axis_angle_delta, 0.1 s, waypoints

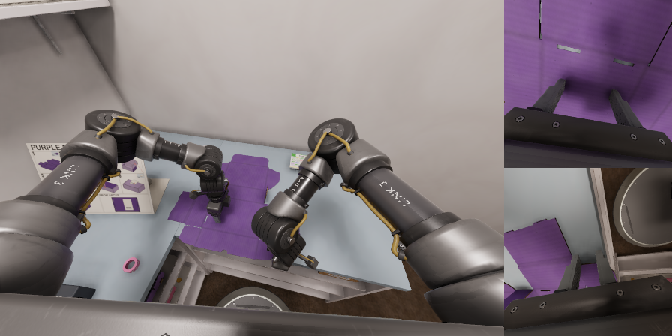R 312 -86 23, 22 -6 -97, -96 18 -23, 26. L 456 149 15, 0 1 -100, 99 -14 0, 76. Base. Head 3 48. Camera 125 3 662, 67 4 -74, 5 -100 0

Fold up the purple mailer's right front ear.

right position: 0.4 1.5 2.5; rotation: 0.85 0.15 -0.51 1.2; gripper: 2.6
left position: 0.0 0.0 -1.6; rotation: -0.95 0.32 -0.05 0.4
base: 0.0 0.0 0.0
head: 0.2 0.0
